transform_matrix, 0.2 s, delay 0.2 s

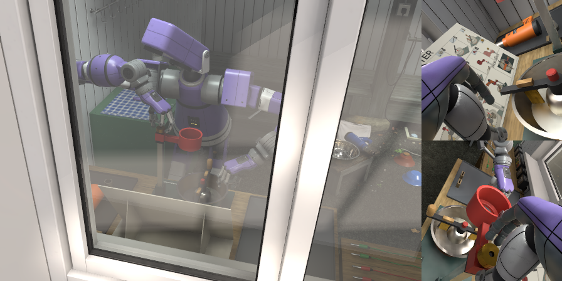R 356 -46 316, 1 -3 -100, 25 97 -2, 45, tips 15 17 124, 24 77 126, 7 77 125, -10 40 66. L 428 224 159, 13 -22 -97, -49 84 -26, 23, tips 15 -20 124, 15 -73 125, 7 -44 74, -10 -40 66. Base. Camera 1659 399 1087, -84 -17 -51, -22 97 5
right matrix: -0.967 0.254 0.006 0.356 0.253 0.967 -0.026 -0.046 -0.012 -0.023 -1.000 0.316; gripper: 0.045; thumb: 0.015 0.017 0.124; index: 0.024 0.077 0.126; middle: 0.007 0.077 0.125; ring: -0.010 0.040 0.066
left matrix: -0.864 -0.487 0.126 0.428 -0.503 0.835 -0.222 0.224 0.003 -0.255 -0.967 0.159; gripper: 0.023; thumb: 0.015 -0.020 0.124; index: 0.015 -0.073 0.125; middle: 0.007 -0.044 0.074; ring: -0.010 -0.040 0.066
base: 0.000 0.000 0.000

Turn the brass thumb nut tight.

right matrix: -0.818 -0.576 0.012 0.358 -0.576 0.817 -0.023 -0.044 0.003 -0.026 -1.000 0.316
left matrix: -0.864 -0.487 0.126 0.428 -0.503 0.835 -0.223 0.224 0.003 -0.256 -0.967 0.159; gripper: 0.024; index: 0.015 -0.074 0.125; middle: 0.007 -0.044 0.075
